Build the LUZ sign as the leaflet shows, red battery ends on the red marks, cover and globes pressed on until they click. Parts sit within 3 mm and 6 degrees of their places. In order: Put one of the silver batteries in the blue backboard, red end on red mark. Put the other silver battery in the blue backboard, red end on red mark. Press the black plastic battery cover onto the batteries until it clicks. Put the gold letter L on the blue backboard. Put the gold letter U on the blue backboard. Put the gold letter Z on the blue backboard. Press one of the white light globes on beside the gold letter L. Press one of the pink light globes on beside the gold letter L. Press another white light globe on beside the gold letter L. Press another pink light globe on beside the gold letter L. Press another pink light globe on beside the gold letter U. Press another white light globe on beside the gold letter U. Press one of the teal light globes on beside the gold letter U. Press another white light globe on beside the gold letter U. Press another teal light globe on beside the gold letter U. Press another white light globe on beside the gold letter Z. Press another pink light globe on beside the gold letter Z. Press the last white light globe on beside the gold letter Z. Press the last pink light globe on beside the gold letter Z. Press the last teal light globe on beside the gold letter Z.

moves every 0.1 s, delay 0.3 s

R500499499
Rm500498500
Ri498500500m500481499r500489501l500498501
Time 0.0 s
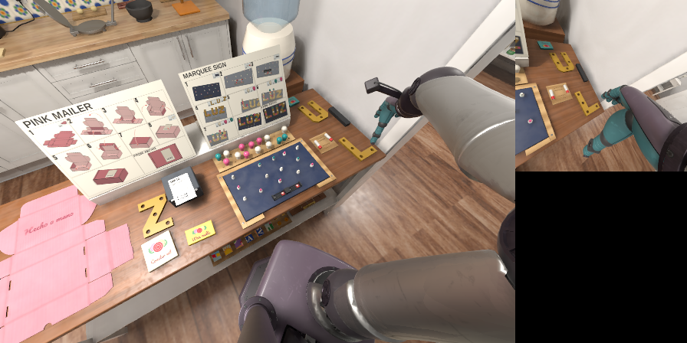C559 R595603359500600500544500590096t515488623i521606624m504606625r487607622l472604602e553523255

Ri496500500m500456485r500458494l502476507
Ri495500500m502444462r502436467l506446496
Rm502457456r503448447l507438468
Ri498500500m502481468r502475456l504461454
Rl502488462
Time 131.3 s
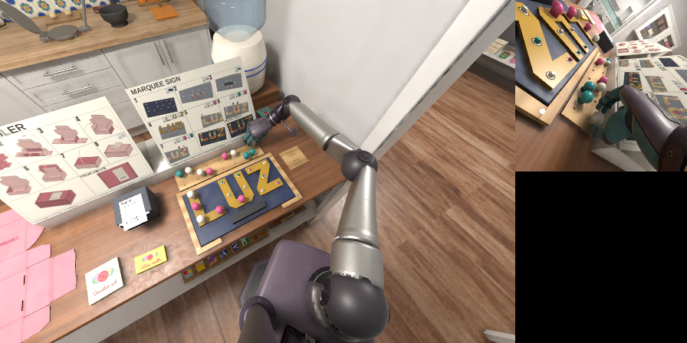C559 R498666396470594513415479452031t515524624i523570625m507569625r490540566l478539559e579615329

Rm500495500
Rt500506499i500496499m500499499
Rt501517496i499491498m499495498r500500497l501500498
Rt501518495
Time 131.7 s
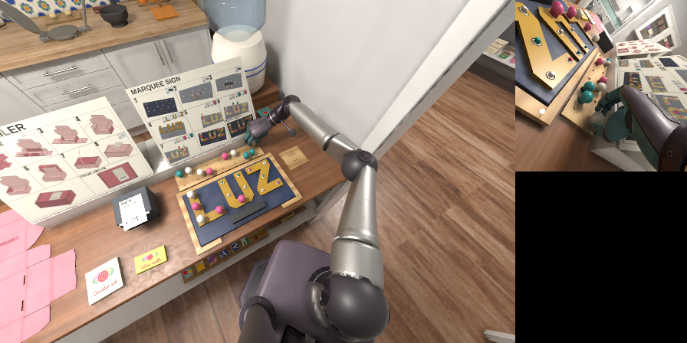C559 R498666396470594513415479452022t515527625i524565626m507564625r490540566l478539559e579615329

R501493499t502518495i499491497m499493497r500500497l501501497e500501499
R500486498t502518494i498489496m500492496r500500497l501500497
R500474494t502519494i498487496m500490496r500500497
R499466486r500500497l500500498
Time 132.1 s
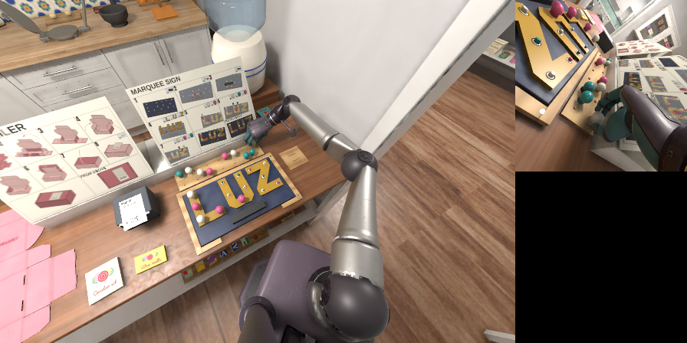C559 R498666396470594513415479452020t515529624i524564626m506563625r490540564l479539558e579615329

R497466468t502518495i498488497m500492497r500500497l500500498
R495475448499500501500e541489483
R494487434r500501497l500501498
R494496427498500502500t503520494i498488496m500492497l500501498
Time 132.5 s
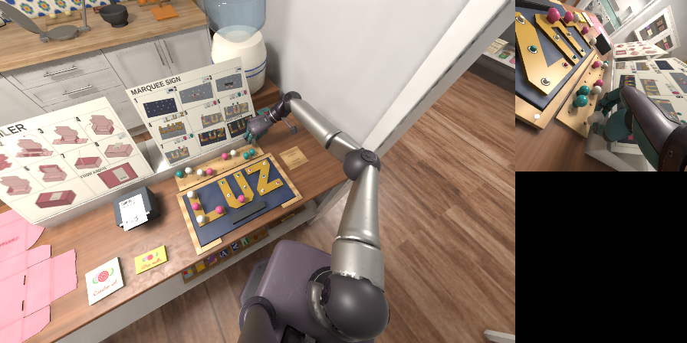C559 R498660395470594513415479452018t515530624i524564626m506562625r491540561l479539555e581613329

R493500425499500502500t503522492i498486495m500490496
R493503424498500503500t503525491i497485495m500489495r499501499l500501499e538500475
R493504424t503526490i497484494e532501477
R493505426498500503500r499501499l500501499
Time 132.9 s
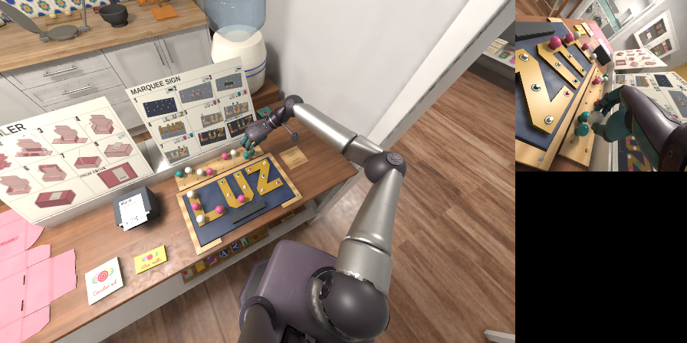C559 R496654377469594513415478452018t515530624i524564626m506562625r491541558l479540552e594609323

R494507435t503522492i498486495m499490496r500501499
R495509446t503520494i498487496m499491497
R497507466t502518495i498488496m500492497r500502499
R499504482
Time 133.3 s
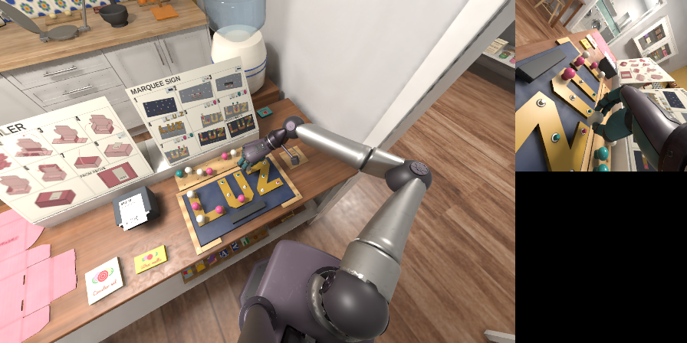C559 R493655353467594511415476453018t515530624i524564626m506562625r490542557l478541551e606608315

Rt502518494
hold
hold
hold
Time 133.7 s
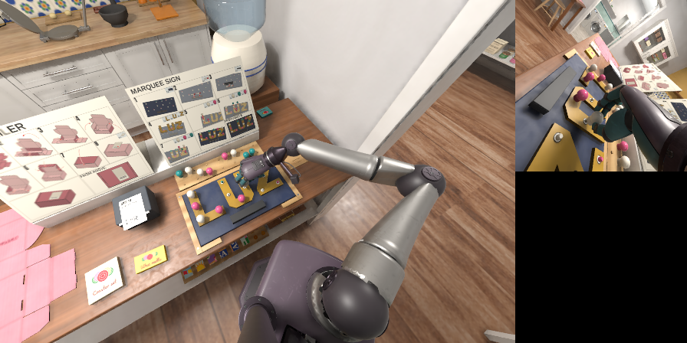C559 R492657340466593511415474453018t515529624i524564626m506562625r490543556l478542551e610607311

R499502499
R497504500
R495506500
R495507501
